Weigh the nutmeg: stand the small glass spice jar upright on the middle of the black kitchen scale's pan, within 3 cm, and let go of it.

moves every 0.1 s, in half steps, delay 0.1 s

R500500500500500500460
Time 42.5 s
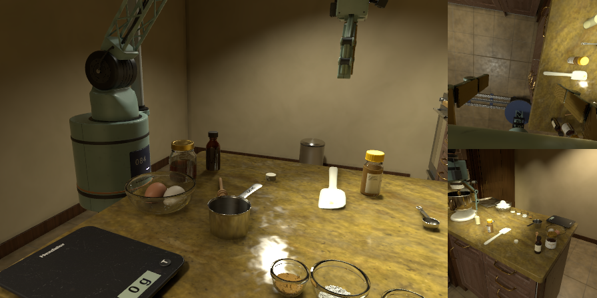C516 R588517505500600500462500407176e484386538

R499502487500500500460
R498502466500500500460
R497506438500500500460
R493508413500500500460
R493512398500500500460
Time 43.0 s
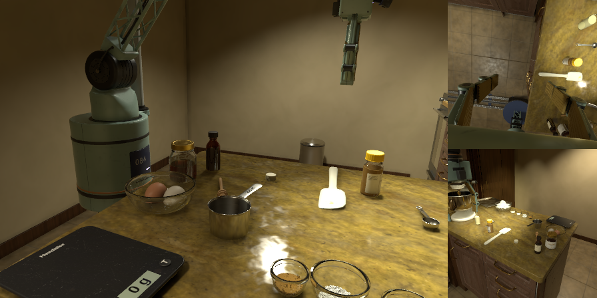C516 R587518495500600500462500407131e485388535

R493518395500500500460
R493520395
R491522396
R493524395
R494528396
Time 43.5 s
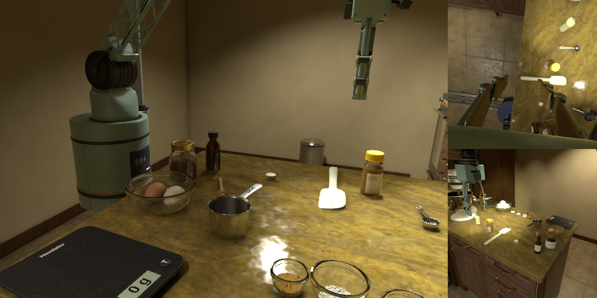C516 R585523467500600501462501407085e488395519

R494536399
R494542402
R494548411
R494554426
R498552450
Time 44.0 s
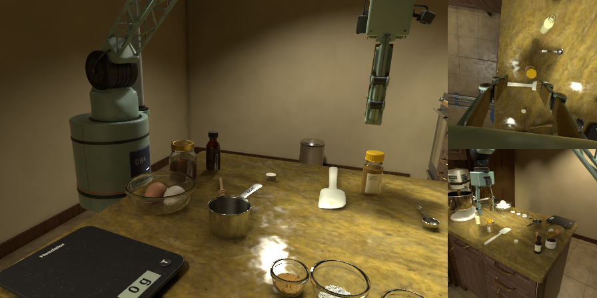C516 R584534441499600502462501407085e492406503

R500542473
R499526493
hold
hold
hold
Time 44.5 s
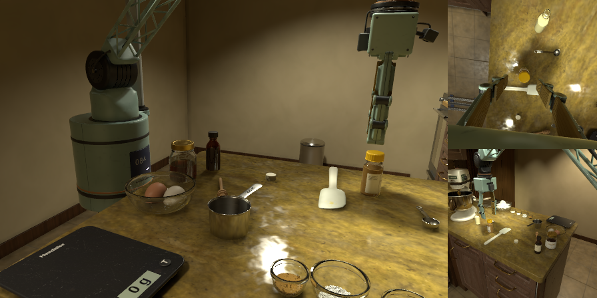C516 R583542436500600500462500407085e494411498

R501504499
R503522494
R505546490
R503574492
R502590496
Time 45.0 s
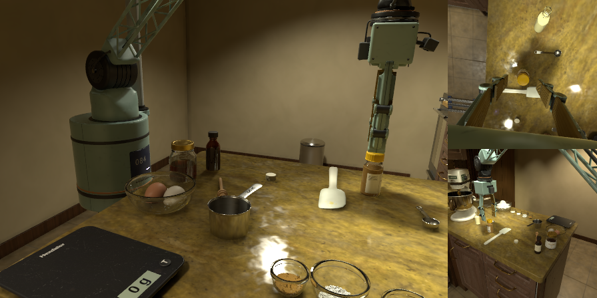C516 R584548435500600500462500407085e496414496

R503586497
R501570499
R500546500
R499530501
R500514500
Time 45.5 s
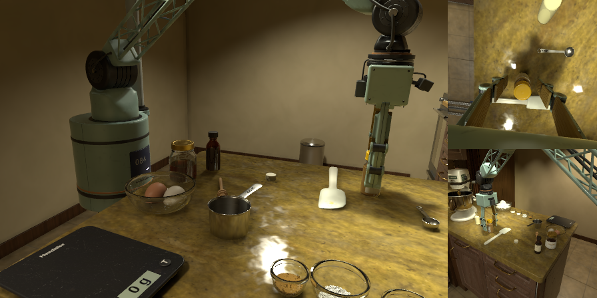C516 R584567434499600500462500407085e501422492

R500504500
hold
hold
R500500500500500500460
R500500500500500500460
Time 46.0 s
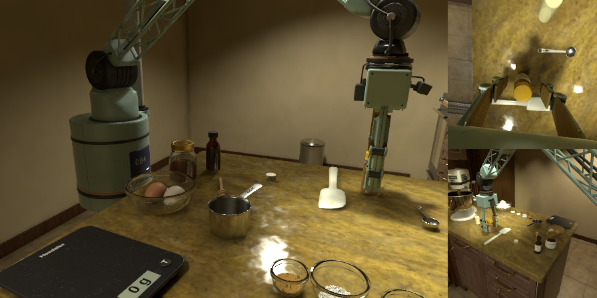C516 R584568434500600500462500407085e502423492

R500500500500500500460
R500500500500500500460
R500500500500500500464
hold
hold
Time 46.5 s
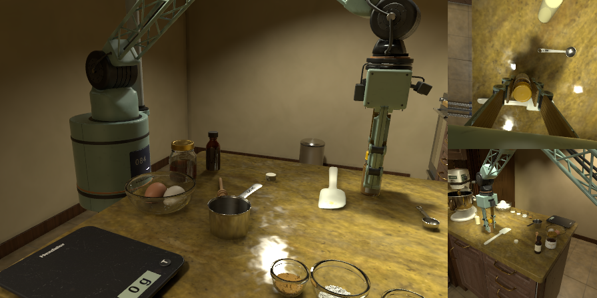C516 R584568434500600500462500407042e502423492

hold
R500496500
R500482500
R500464500
R500438500
R500422500
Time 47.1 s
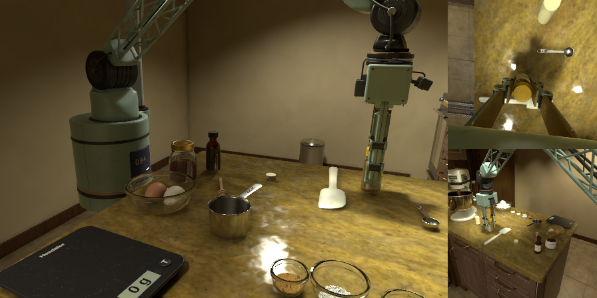C516 R584564434500600500462500407041e500421493

R499416501
R500426500
R501446499
R500464500
R500484500
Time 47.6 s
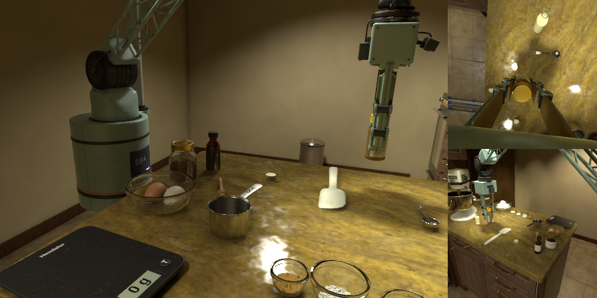C516 R584545434500600500462500407041e496413496

hold
hold
hold
R482500489
R460500477
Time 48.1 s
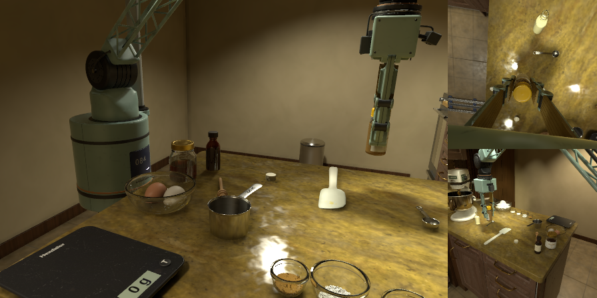C516 R584543434500600500462500407041e495413497

R433498463
R415496456
R406496451
R404498450
R404498450
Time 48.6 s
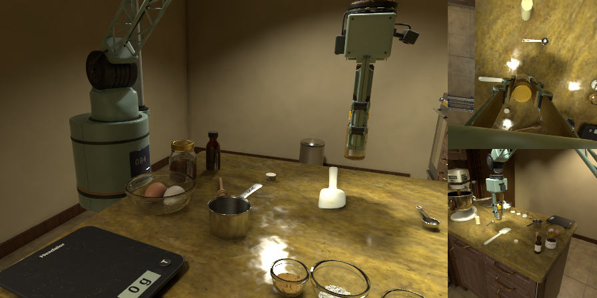C516 R566543424501600500462500407041e484406492

R404500450
R406498448
R404498450
R404500450
R404500450
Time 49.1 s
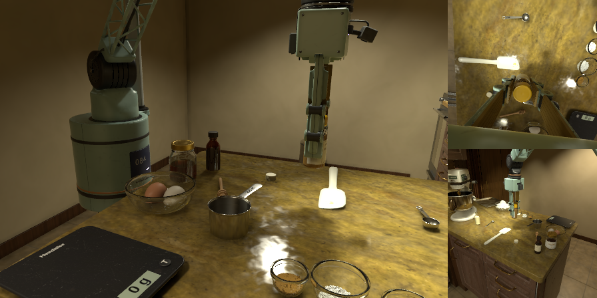C516 R540543410501600500462501407041e470400485

R406498448
R404498450
R406498451
R406498451
R406500448
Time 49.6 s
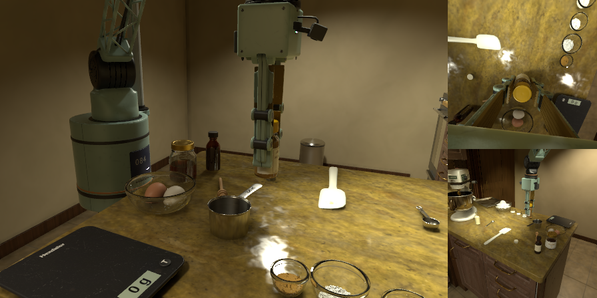C516 R514543396501600500462501407041e456397479

R406500448
R406498448
R404498450
R404498450
R406500448
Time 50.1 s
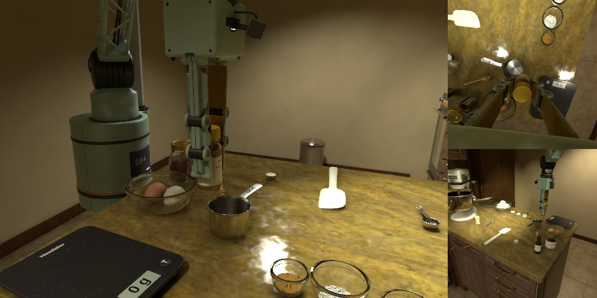C516 R489543382501600501462501407041e442397471

R406500448
R406504448
R406512451
R410522453
R418542456
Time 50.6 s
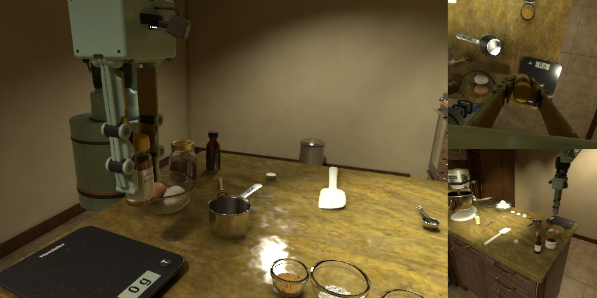C516 R463544368501600501462501407041e429399463

R429558462
R453564476
R476558489
R493544498
R500532500
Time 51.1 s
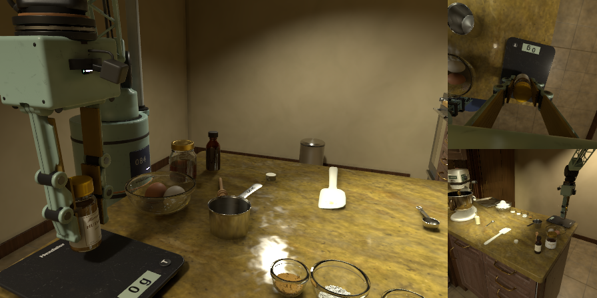C516 R447558359501600501462501407041e423407453

R503518500
R501512501
R500506500
hold
hold
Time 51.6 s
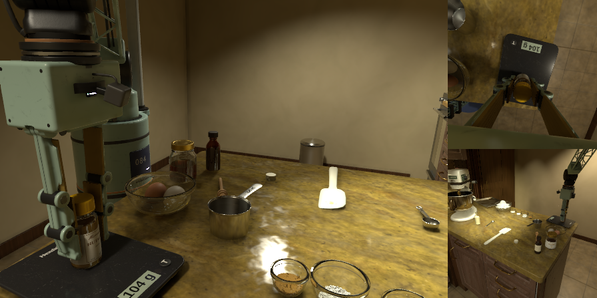C516 R447564359500600500462500407041e423409451

hold
R501502501500500500540
R501502501500500500540
R500502500500500500540
R500500500500500500535
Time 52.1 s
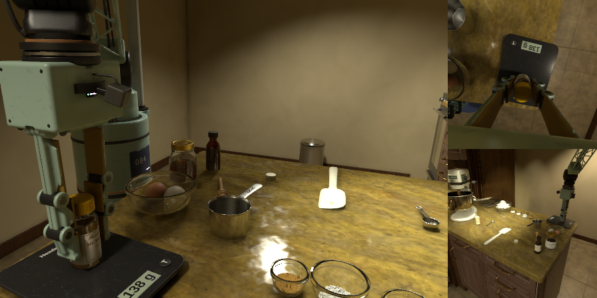C516 R447564359500600500462500407051e424409451

hold
hold
hold
hold
R500492500
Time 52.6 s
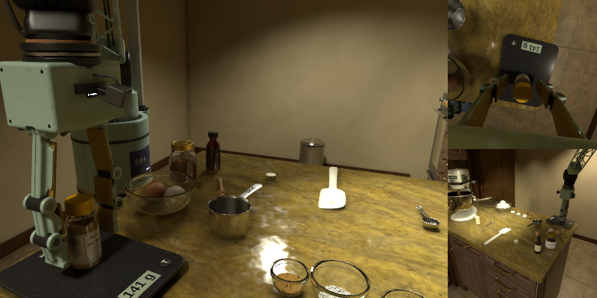C516 R447564359500600500462500407085e424409451

R500476500
R500454500
R500432500
R500418500
R500412500
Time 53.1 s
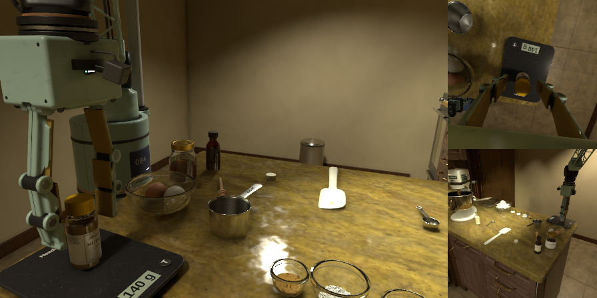C516 R447555359500600500462499407085e423405455

R500418500
R500428500
R499444499
R499462499
R500480500
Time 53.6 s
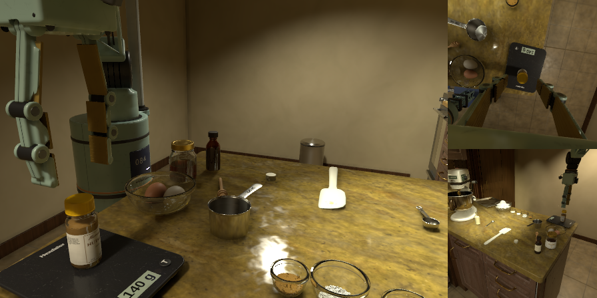C516 R447534359500600499462499407085e421397462

hold
R500500500
hold
hold
hold
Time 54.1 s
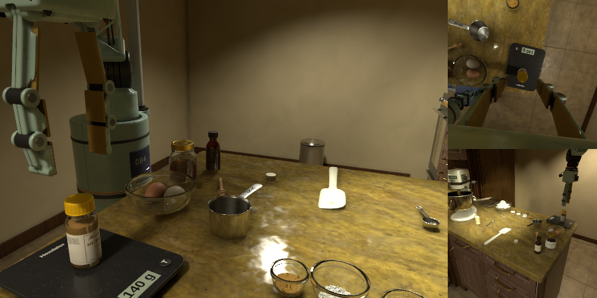C516 R447531359500600500462500407085e421397463

hold
hold
hold
hold
hold
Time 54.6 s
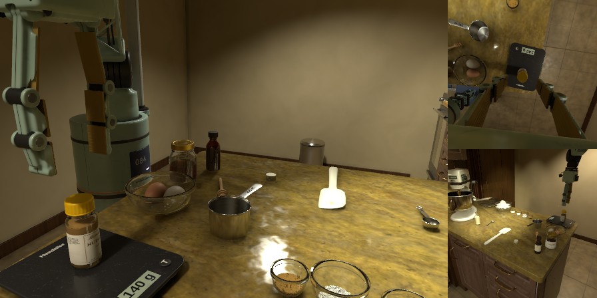C516 R447531359500600500462500407085e420397463

hold
hold
hold
hold
hold
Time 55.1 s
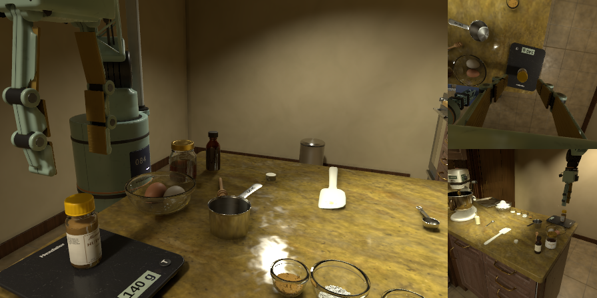C516 R447532359500600500462500407085e420397463

done
